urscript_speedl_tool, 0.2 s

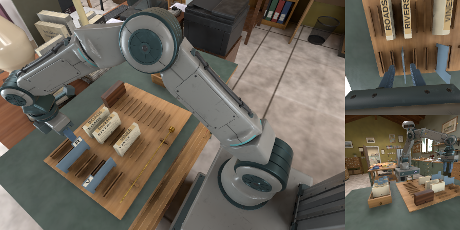R -366 540 315, 0 100 0, 85 0 -52, 36. Base. Camera 697, -1 81 59, 100 2 0

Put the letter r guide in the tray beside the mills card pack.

speedl(in_tool([-0.003, 0.006, 0.086, 0.04, 0.01, 0.00]), a=5)
rq_move(172)
set_base([0.000, 0.000, 0.00])
